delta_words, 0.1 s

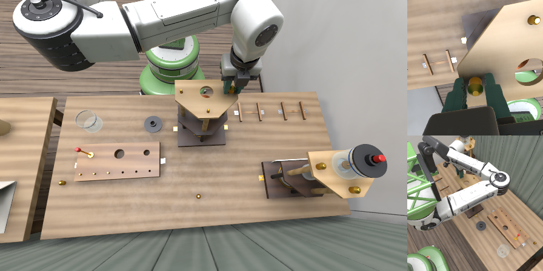R 120 477 311, 1 100 0, -100 1 -6, 28. Base. Camera 1541, 6 95 31, 100 -7 0

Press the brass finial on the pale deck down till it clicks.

R up 16 tipaway 0
